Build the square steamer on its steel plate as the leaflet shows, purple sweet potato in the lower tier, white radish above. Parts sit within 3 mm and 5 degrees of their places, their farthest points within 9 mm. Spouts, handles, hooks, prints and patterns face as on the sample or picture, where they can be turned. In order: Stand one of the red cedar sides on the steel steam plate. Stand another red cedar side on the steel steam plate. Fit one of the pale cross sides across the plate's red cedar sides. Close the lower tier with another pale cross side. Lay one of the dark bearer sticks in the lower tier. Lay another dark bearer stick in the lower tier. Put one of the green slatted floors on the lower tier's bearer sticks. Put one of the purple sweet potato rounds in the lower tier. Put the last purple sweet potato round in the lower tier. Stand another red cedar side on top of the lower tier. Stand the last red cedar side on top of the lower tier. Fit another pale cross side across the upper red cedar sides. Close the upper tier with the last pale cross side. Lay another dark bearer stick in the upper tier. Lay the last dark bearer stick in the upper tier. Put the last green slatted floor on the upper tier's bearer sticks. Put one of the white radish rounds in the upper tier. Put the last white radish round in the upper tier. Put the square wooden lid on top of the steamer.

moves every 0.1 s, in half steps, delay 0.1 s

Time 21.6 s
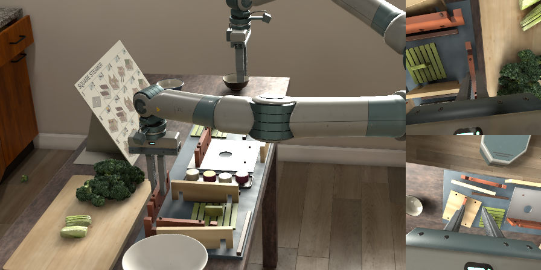C525 R522697777500600500479500402049e598627816 L458724642500600500402500520012e530651597

L503432499e502468516
L506416502e502460518
L519404515e506450516
L538406533e508450510
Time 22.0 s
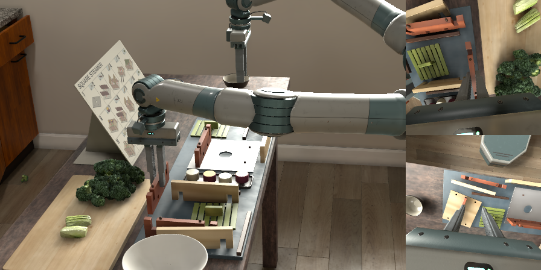C525 R522697776500600500479500402049e598627816 L458713642500600500402500520012e531644597

L562428559e509458504
L579458575e508468503
L590490585e505482503
L592508586e502490508
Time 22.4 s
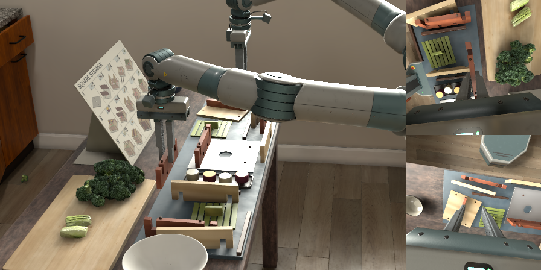C525 R522697777500600500479500402049e598627816 L468702652499600499402499520012e533636596

L593518587e497498515
L593520587e495502521
L593522587501502498500e494500530
L593522587e493498539
